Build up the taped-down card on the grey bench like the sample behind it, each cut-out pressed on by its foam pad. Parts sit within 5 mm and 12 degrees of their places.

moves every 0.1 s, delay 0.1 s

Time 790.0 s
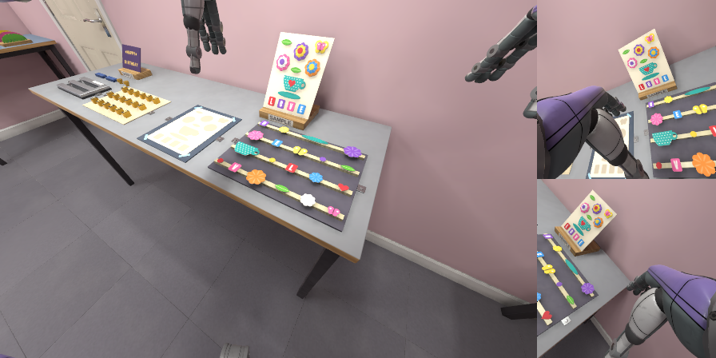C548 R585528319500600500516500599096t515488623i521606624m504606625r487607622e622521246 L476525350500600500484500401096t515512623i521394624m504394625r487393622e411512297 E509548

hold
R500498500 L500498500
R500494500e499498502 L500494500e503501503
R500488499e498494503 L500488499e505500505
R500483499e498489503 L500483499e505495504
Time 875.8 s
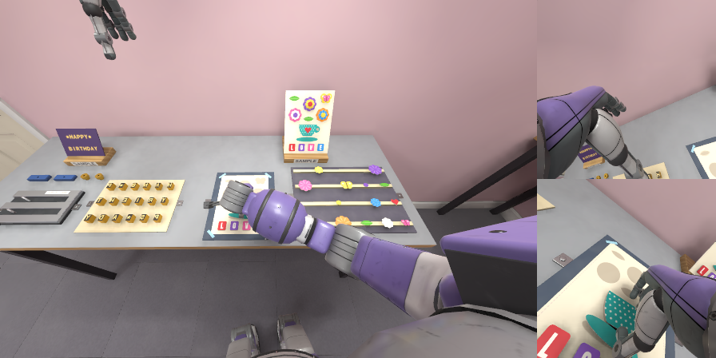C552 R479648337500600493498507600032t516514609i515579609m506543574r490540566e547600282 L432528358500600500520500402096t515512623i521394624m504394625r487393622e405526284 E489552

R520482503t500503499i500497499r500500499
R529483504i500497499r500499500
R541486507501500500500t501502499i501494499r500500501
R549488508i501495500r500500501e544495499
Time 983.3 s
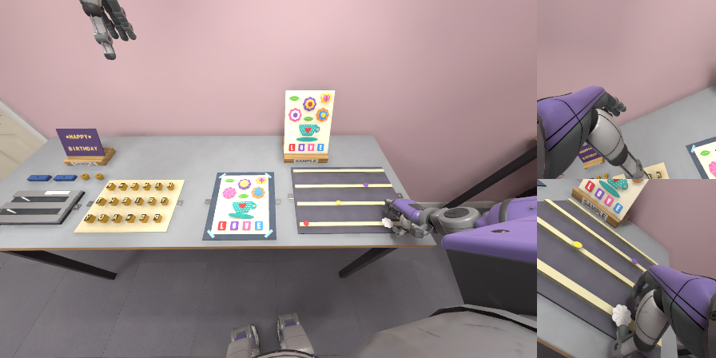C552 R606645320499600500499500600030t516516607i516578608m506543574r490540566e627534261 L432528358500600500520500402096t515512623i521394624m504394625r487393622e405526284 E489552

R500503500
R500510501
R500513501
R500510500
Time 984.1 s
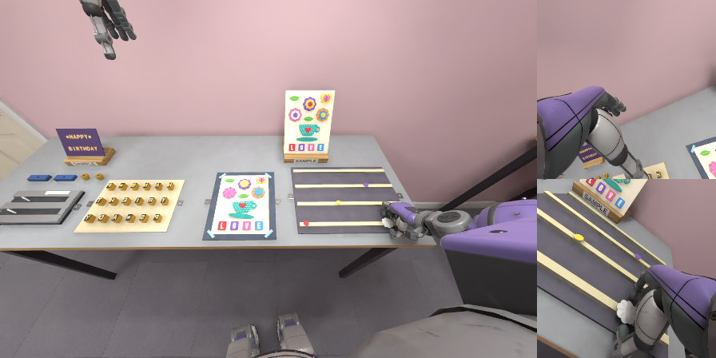C552 R606650320500600500499500600030t516516607i516578608m506543574r490540566e626538263 L432528358500600500520500402096t515512623i521394624m504394625r487393622e405526284 E489552

Rt500505499i500494500
Rt501511499i501489500
Rt501512500i501488500
Rt501509500i500495500
Rt500497500i500499499
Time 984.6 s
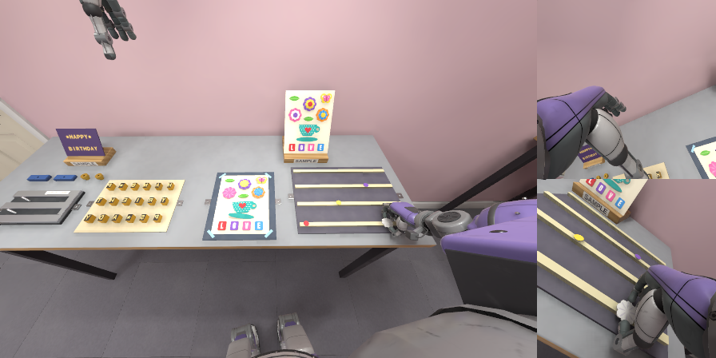C552 R606649321500600500499500600019t516522607i517570608m506543574r490540566e626538263 L432528358500600500520500402096t515512623i521394624m504394625r487393622e405526284 E489552

Rt500499499i501497498m500500497r500500498
R499499501r500500497
R499495500t500502499i501496499m500500497
R497489500t500503499m500500497r500500497
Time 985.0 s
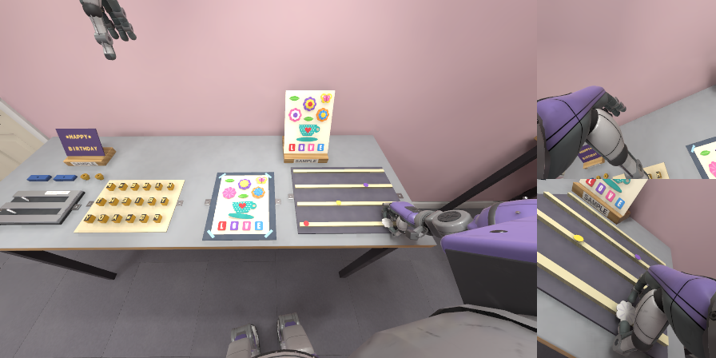C552 R606649320499600500499500600020t516521607i517569607m506543571r490540564e626537262 L432529358500600500520500402096t515512623i521394624m504394625r487393622e404526283 E489552

R493484501m500500497r500500497
R485483504t500502499m500500497
R475483506t500501499i500497499r500501498
R464485509
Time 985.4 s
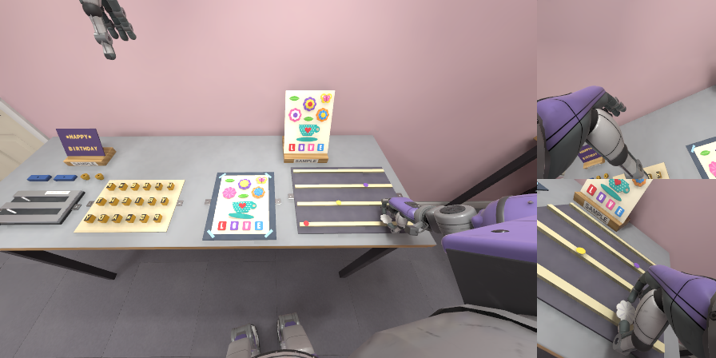C552 R602643322500600500499500600020t517522607i517570608m506544568r490540561e626534261 L432528358500600500520500402096t515512623i521394624m504394625r487393622e405526284 E489552

R455487511r500501500
R449491512
R447494512
R446497513e490527522
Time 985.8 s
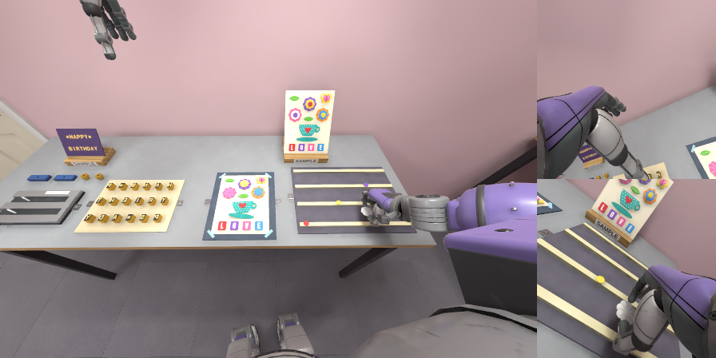C552 R582638326500600500499500600020t517522607i517570608m506543567r490541560e626538264 L432528358500600500520500402096t515512623i521394624m504394625r487393622e405526284 E489552

R447498513
R447499513
R446500512
R447500512500501500500
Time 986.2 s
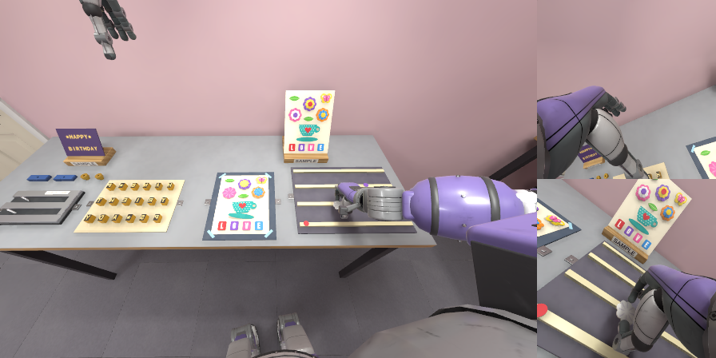C552 R560637331500600500499500600020t517522607i517570608m506543567r490541560e620550274 L432528358500600500520500402096t515512623i521394624m504394625r487393622e405526284 E489552

R448500513
R447501512
R448500513
R447499513e460523528
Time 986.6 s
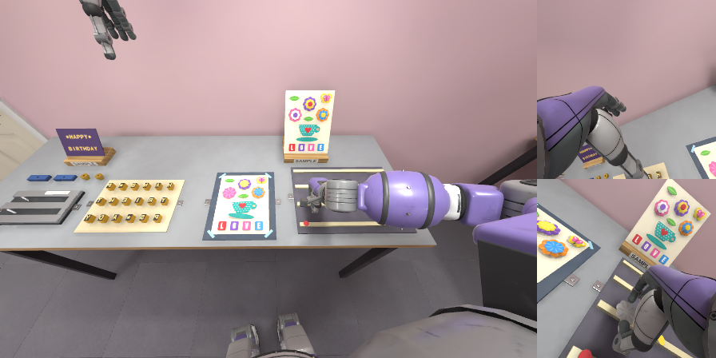C552 R541637336500600500499500600020t517522607i517570608m506543567r490541560e608564286 L432528358500600500520500402096t515512623i521394624m504394625r487393622e405526284 E489552

R446500513e457520528
R448500512e456518524
R446500512e453517521
R447499513e451514519
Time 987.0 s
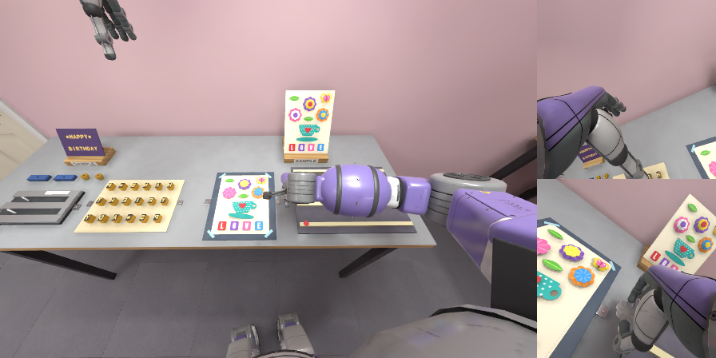C552 R515637342500600499499501600020t517522607i517570608m506543567r490541560e590573297 L432529358500600500520500402096t515512623i521394624m504394625r487393622e405526284 E489552

R447500513e450511517
R447501512e448509514
R447501512e448506511
R447504512e446504508
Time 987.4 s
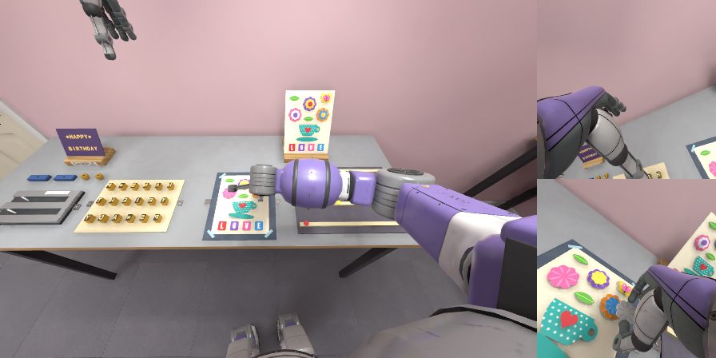C552 R493637347500600500499500600020t517522607i517570608m506543567r490541560e569578304 L432528358500600500520500402096t515512623i521394624m504394625r487393622e405526284 E489552

R447507512t499502499
R453508511i501496499
R460511510r500500499
R470513508501500500500t500502499m500501499
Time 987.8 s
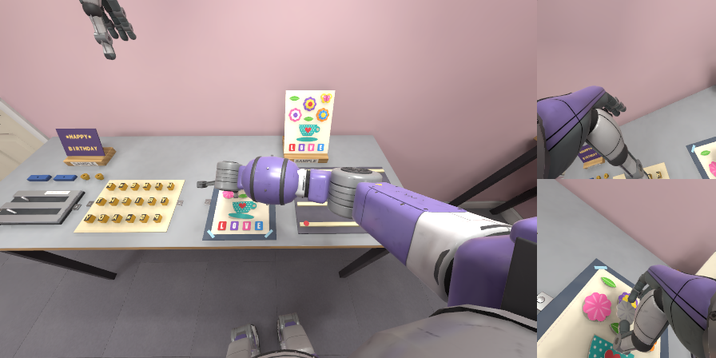C552 R472640352500600499499501600019t516522607i517570608m506543567r490541560e546579306 L432528358500600500520500402096t515512623i521394624m504394625r487393622e405526284 E489552

R481514505
R489512503
hold
Rt500501499i500496499
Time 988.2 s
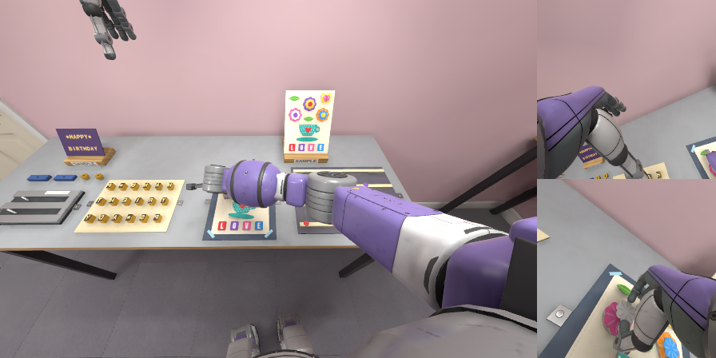C552 R464645354500600500499500600020t517522607i517570608m506544567r490541559e534579303 L432528358500600500520500402096t515512623i521394624m504394625r487393622e405526284 E489552

Rm500499501
Rr500500501
R500504500
R500511499
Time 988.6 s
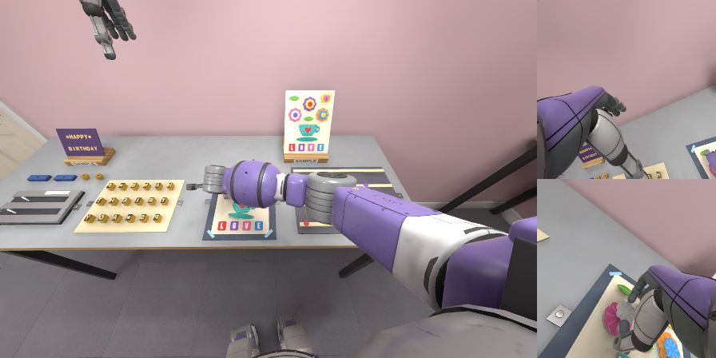C552 R464645354500600500499500600019t517522606i517570608m506544567r490541560e534579303 L432528358500600500520500402096t515512623i521394624m504394625r487393622e405526284 E489552

R500514499
R500511500
R500507500
R500505500
